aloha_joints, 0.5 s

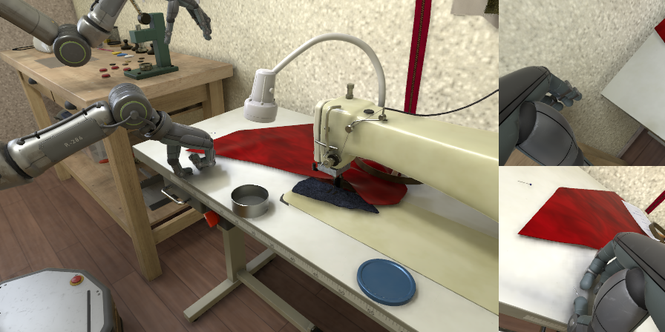R joints 9 -7 100 0 -68 -10, 606 -159 -5, 5 1 -100, 98 19 5, 3, tips 21 40 128, 22 71 129, 8 52 88, -12 48 79, -26 47 71. L joints 39 16 101 13 -101 13, 729 267 254, 0 0 -100, -100 0 0, 114, tips 18 13 147, 25 -124 148, 5 -124 149, -15 -125 145, -33 -123 122. Torso joints 807. Camera 464 -863 414, 33 80 -50, 92 -40 -4
[0.673, 0.281, 1.765, 0.222, -1.763, 0.227, 1.00, 0.018, 0.013, 0.147, 0.025, -0.124, 0.148, 0.005, -0.124, 0.149, -0.015, -0.125, 0.145, -0.033, -0.123, 0.122, 0.150, -0.122, 1.740, -0.007, -1.191, -0.173, 0.03, 0.021, 0.040, 0.128, 0.022, 0.071, 0.129, 0.008, 0.052, 0.088, -0.012, 0.048, 0.079, -0.026, 0.047, 0.071, 0.807]

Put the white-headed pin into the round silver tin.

[0.673, 0.281, 1.764, 0.222, -1.763, 0.227, 1.00, 0.018, 0.013, 0.147, 0.025, -0.124, 0.148, 0.005, -0.124, 0.149, -0.015, -0.125, 0.145, -0.033, -0.123, 0.122, 0.150, -0.122, 1.739, -0.007, -1.190, -0.173, 0.00, 0.021, 0.046, 0.128, 0.023, 0.062, 0.130, 0.007, 0.052, 0.088, -0.012, 0.048, 0.079, -0.025, 0.046, 0.072, 0.807]
